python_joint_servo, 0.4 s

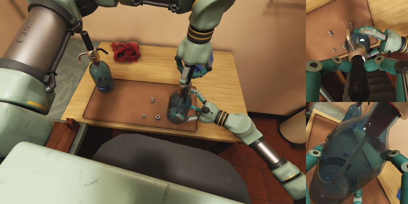R joints 20 37 -46 103 -86 32 -165, 463 -25 924, 35 91 -20, 94 -35 2, 106, tips 0 -72 145, 48 28 148, -47 29 147. L joints 103 12 -95 99 -110 104 -20, 446 -11 1099, 0 1 -100, 28 -96 -1, 21, tips 0 21 132, 15 -9 132, -14 -8 132. Torso joints 447. Base. Head 14 57. Camera 93 16 1470, 53 14 -84, 25 -97 0
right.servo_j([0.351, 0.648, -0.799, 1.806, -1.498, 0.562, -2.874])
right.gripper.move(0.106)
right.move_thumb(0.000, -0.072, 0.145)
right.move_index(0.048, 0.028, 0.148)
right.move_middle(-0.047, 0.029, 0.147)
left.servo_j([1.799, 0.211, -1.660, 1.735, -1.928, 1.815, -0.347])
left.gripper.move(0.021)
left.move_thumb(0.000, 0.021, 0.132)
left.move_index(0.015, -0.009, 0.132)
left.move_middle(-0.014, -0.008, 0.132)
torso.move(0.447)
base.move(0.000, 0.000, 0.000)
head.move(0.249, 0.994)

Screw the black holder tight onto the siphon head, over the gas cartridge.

right.servo_j([0.343, 0.643, -0.790, 1.798, -1.478, 0.572, -2.898])
right.gripper.move(0.091)
right.move_thumb(0.001, -0.029, 0.144)
right.move_index(0.029, 0.001, 0.142)
right.move_middle(-0.038, 0.003, 0.144)
left.servo_j([1.863, 0.202, -1.746, 1.728, -1.827, 1.703, -1.383])
left.gripper.move(0.006)
left.move_thumb(0.000, 0.012, 0.127)
left.move_index(0.002, -0.001, 0.123)
left.move_middle(-0.002, -0.002, 0.123)
